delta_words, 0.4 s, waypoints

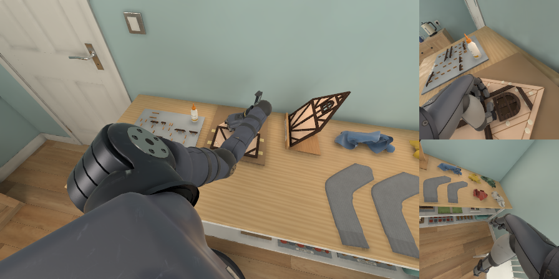R 505 244 -317, 0 100 0, 82 0 58, 96, tips 15 -12 123, 21 106 124, 4 106 125, -13 107 122, -28 104 102. L 131 637 618, 8 97 23, 98 -3 -21, 5, tips 18 -33 106, 18 -61 107, 6 -43 73, -10 -41 64, -22 -40 58. Base. Head 55 50. Camera 653, 0 77 64, 100 0 0

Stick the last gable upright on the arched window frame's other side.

R right 0 L left 1 up 2 near 1 tipaway 0 open 1t500500500i500500501m500499501r500500502l501501501 B500500500 E499500
